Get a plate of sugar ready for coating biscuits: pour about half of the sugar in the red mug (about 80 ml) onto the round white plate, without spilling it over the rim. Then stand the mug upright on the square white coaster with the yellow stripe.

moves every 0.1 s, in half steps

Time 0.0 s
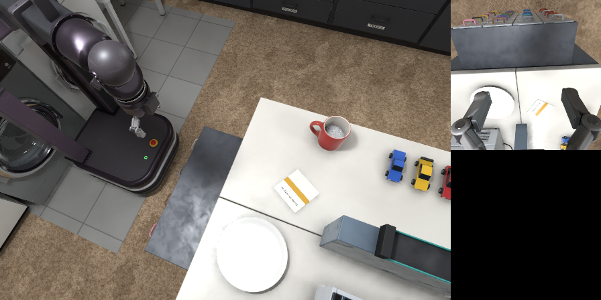C566 R442640330499600500539501592070e423591346

R500500500500500500464
R512500503499500497500
R531500505498500495500
R557500511497502492500
R583498516494502489500
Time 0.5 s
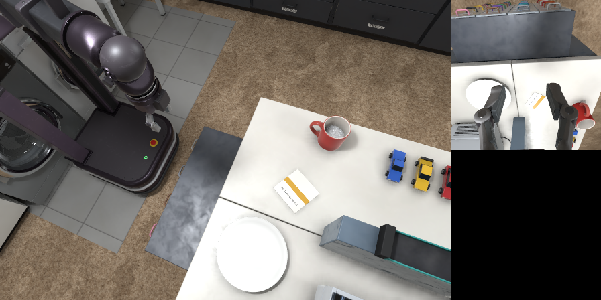C566 R451640332504600498539501592037e427591347

R601498520491502485500
R605498520492504483500
R605496520492504483500
R605494520492502483500
R605494520492502483500
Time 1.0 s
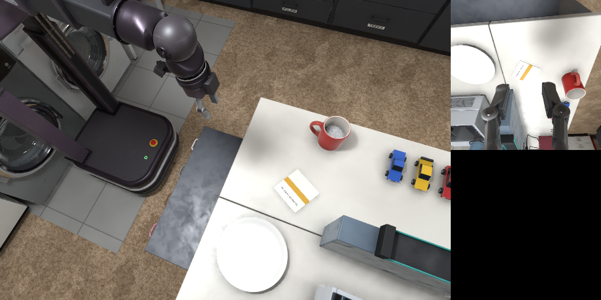C566 R480639337518598490542502591034e447591354

R605492520495502482500
R604492519493502481500
R603490521492502483500
R603488521492504483500
R605488520492504483500
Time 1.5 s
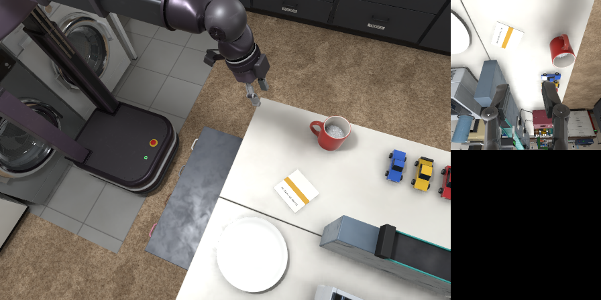C566 R508636342532593482544502590034e468591361

R604488519492502483500
R604488519494502484500
R603486521494502484500
R603484521492502483500
R603484521492502483500
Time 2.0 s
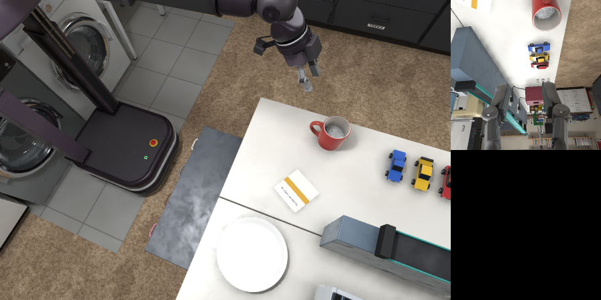C566 R537633347545586475546501589034e489591367

R602484518492502483500
R603482521492502483500
R603482521492504483500
R596482520494502484500
R586484515493502486500
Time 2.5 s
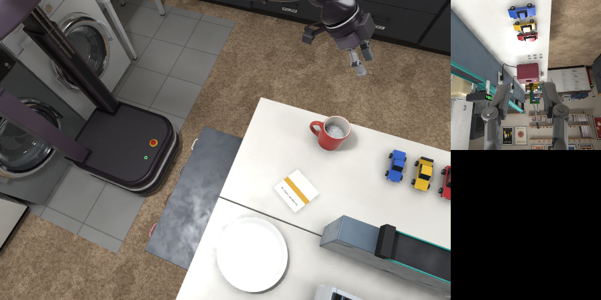C566 R564629352556577469549500587034e511591374

R563486511494502489500
R542490508
R520494505500500496500
R506496501499500497500
hold
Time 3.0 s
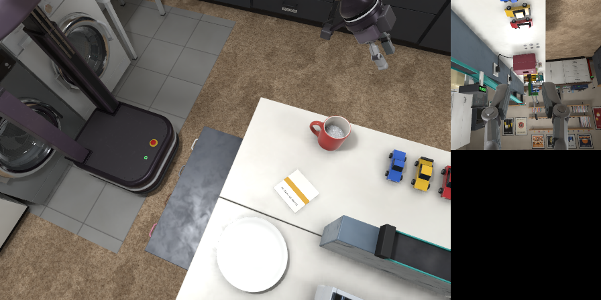C566 R572627354559573466549500587034e519591377

hold
hold
R500504500
R500510500
R500518500e500518500
R500528500e500528500
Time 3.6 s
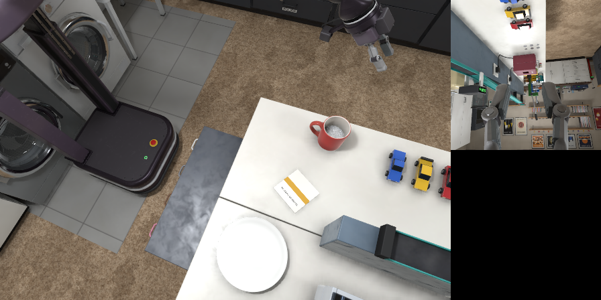C566 R572629354559573466549500587034e519593377

R500538500e500538500
R500548500e503542499
R500554500e503544497
R500558500e506544496
R500554500e503544499
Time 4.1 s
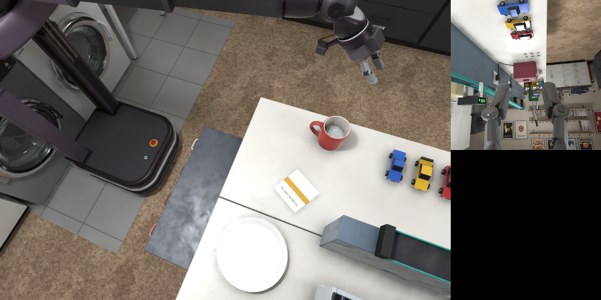C566 R572641354558574467549500587034e519605377

R500552500e501544498
R500552500e500544500
R500552500e500544500
R500554500e501544498
R500554500e501544498
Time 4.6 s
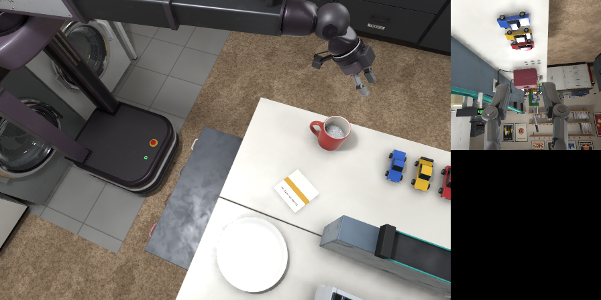C566 R572654354558574467549500587034e519617377

R500554500e501544498
R500552500e500544500
R500552500e500544500
R500552500e500544500
R500552500e500544500
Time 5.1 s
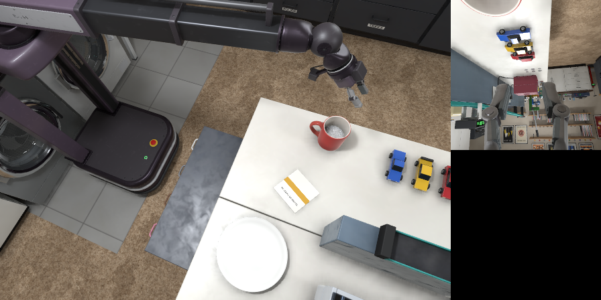C566 R572666354558574467549500587034e519630377

R500554500e501544498
R500552500e501544498
R500552500e500544500
R500552500e500544500
R500552500e500544500
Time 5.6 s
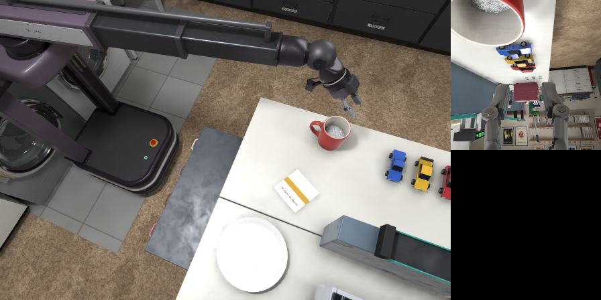C566 R572679354558574467549500587034e519642377

R500550500e500544500
R500544500e497544501
R500534500e495538502
R500522500e497524501
hold
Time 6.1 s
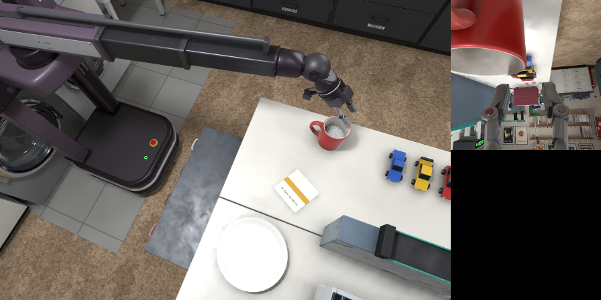C566 R572689354559573466549500587034e519653377

hold
hold
R498508499e500508500
R500522500e500522500
R500538500e500536500
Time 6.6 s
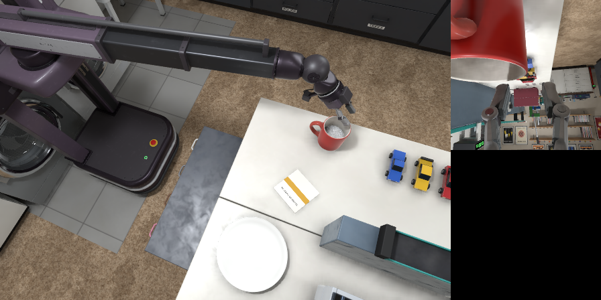C566 R572691354559573466549500587034e519655377

R500546500e500544500
R500544500e500544500
R500534500e500536500
R500518500e500518500
hold
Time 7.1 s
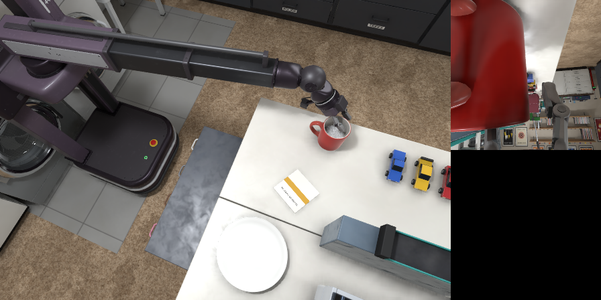C566 R572700354559573466549500587034e519665377

hold
hold
hold
R497500503500500500492
R493500506500500500466
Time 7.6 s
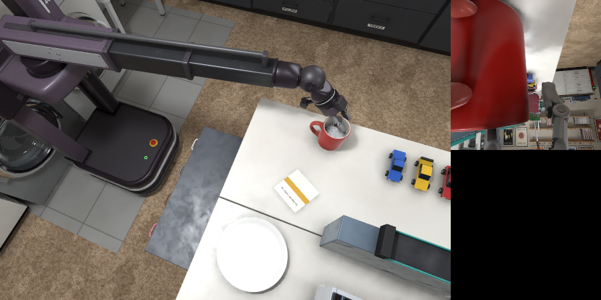C566 R572700354559573466549500587031e518665377

hold
hold
hold
hold
hold
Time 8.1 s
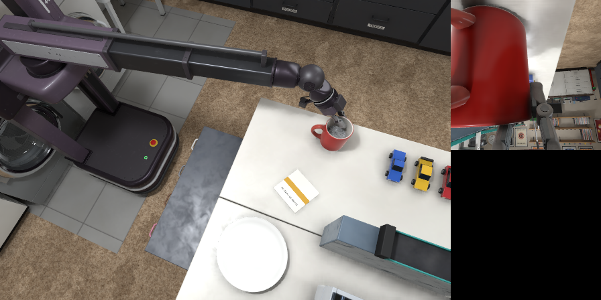C566 R571700354559573466549500587008e518665377

hold
hold
hold
R500490500e498490499
R500474500e498472499
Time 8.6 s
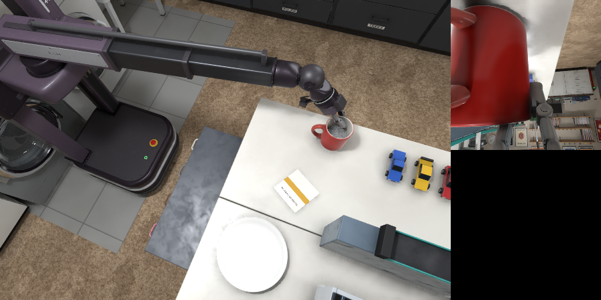C566 R571699354559573466549500587008e518664377

R500456500e499460502
R497448501e499454502
R499454502e499456502
R499468502e499470502
hold
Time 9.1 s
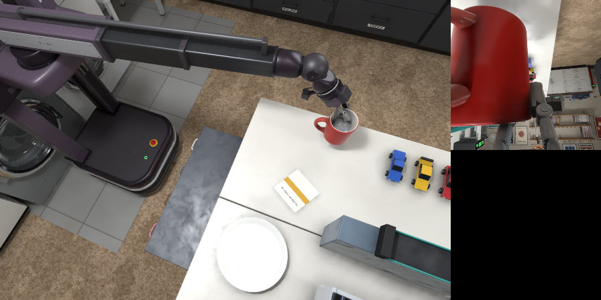C566 R571689355559573467549500587008e518653377

hold
hold
hold
R485498484503500499500
R470498469509500495500
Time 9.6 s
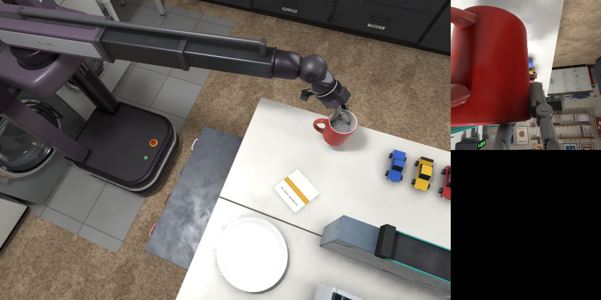C566 R570689353560573468549497587008e517653376

R450496446517498492500
R435494431523498488500
R428490421525498485500
R426488420525496483500
R426486420527496484500
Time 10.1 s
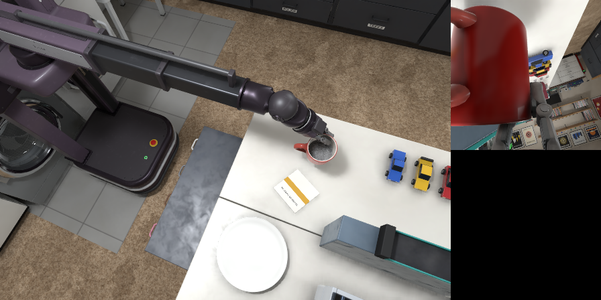C566 R552687333570570487545471585008e497653353

R428484421528498482500
R431480420528498482500
R430476422530498483500
R430472422531498481500
R434468424531498481500
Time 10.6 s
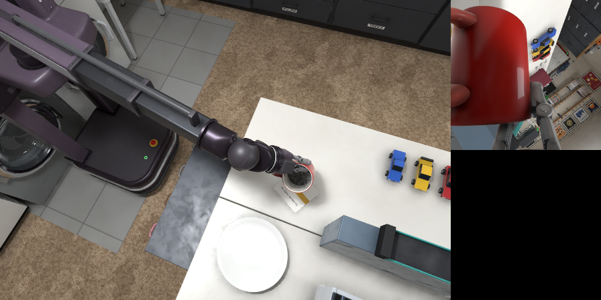C566 R533681312582557506535441573008e474653326

R437466427531498481500
R440462429531498479500
R443460432530498478500
R446458436530498478500
R451456443531498479500
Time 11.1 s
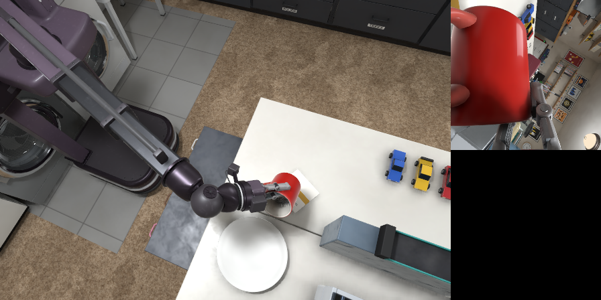C566 R517671294590537522521418553008e456653303

R455454444532500477500
R460450449532500477500
R463450455530498478500
R472454465526498481500
R479458473523500484500
